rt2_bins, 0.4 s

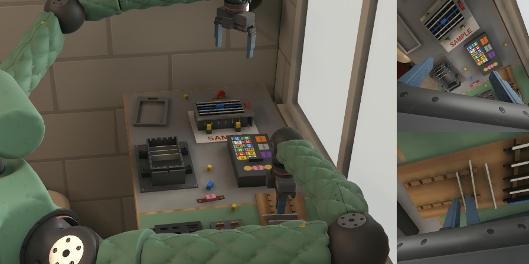R 688 -327 52, 0 0 -100, -71 -71 0, 12. L 915 30 341, 0 0 -100, 0 -100 0, 110. Base. Camera -450 -1016 1127, 64 55 -54, 66 -75 1

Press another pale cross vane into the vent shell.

0 129 128 114 128 128 126 227 128 128 128 128 128 128 0 128 128 128
